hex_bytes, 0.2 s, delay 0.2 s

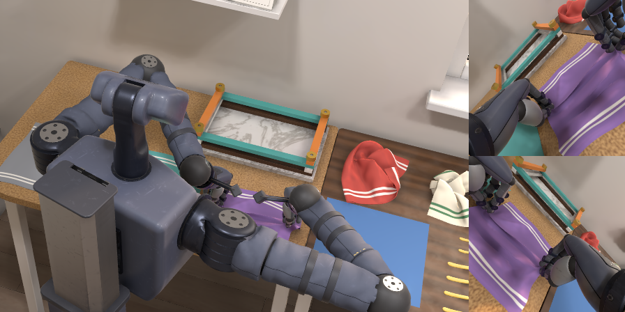R 243 1320 1167, 1 100 2, 6 -2 100, 0, tips 14 33 123, 22 46 124, 3 44 124, -13 47 121, -27 49 109. L 66 1330 1226, 1 100 1, -49 1 -87, 0, tips 12 -44 121, 21 -49 125, 4 -55 125, -12 -47 121, -28 -49 109. Base. Camera 2144, 5 69 72, 100 -8 0

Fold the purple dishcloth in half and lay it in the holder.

7FD8217AC800800800FFF8008008008008008008008008008008008008008008008048007A5800800800FFF80A7EE7F880080080080580E7FA800800800800800800800800800
